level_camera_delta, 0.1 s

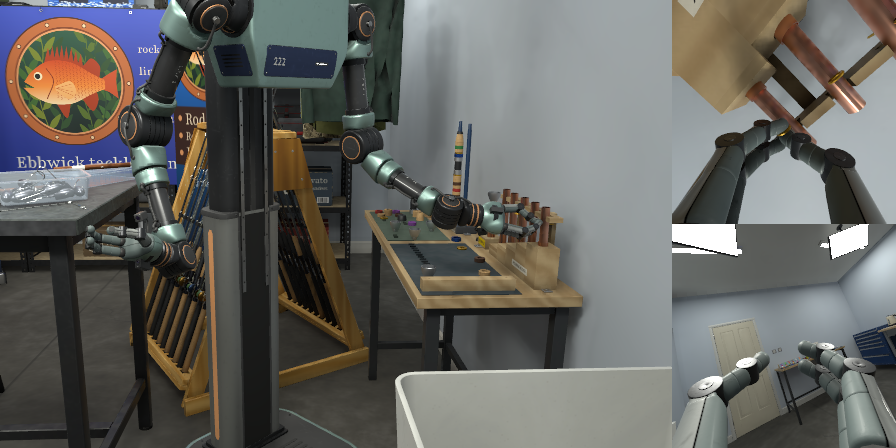R -439 270 1069, -35 -45 -82, -93 27 24, 31, tips 0 -25 145, 12 23 147, -12 23 147. L 522 324 1470, 99 12 6, 5 -74 67, 0, tips 0 3 144, 12 -3 145, -12 -5 146. Base. Camera 496, 0 22 97, 100 -1 0

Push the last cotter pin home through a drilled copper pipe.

R500500500500500500501i500500500m500500500 L500500500t500503500i500497500m500497500
